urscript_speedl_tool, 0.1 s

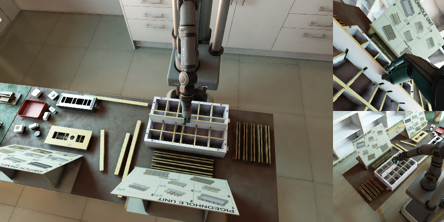R 28 944 449, -1 100 -2, -16 -2 -99, 0, tips 13 34 104, 17 46 105, 3 46 105. Base. Camera 1079, -7 88 47, 100 8 0

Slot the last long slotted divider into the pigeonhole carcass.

speedl(in_tool([-0.001, 0.000, 0.076, 0.00, 0.00, 0.00]), a=5)
rq_move(255)
set_thumb([0.000, 0.000, 0.000])
set_index([0.000, 0.000, 0.000])
set_middle([-0.007, 0.025, 0.020])
set_base([0.000, 0.000, 0.00])
